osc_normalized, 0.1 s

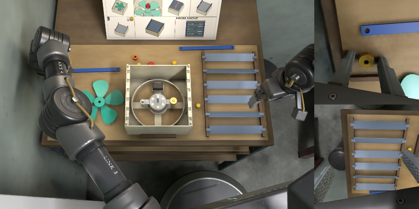R 355 -126 256, 0 0 -100, 0 100 0, 110. L 658 469 29, 0 0 -100, -49 -87 0, 38. Base. Camera 168 260 1045, 30 -9 -95, -25 -97 1

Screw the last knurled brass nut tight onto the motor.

[0.000, 0.000, 0.000, 0.000, 0.000, 0.000, -1.00, 0.000, 0.000, 0.000, 0.000, 0.000, 0.000, 1.00, 0.000, 0.000, 0.000]
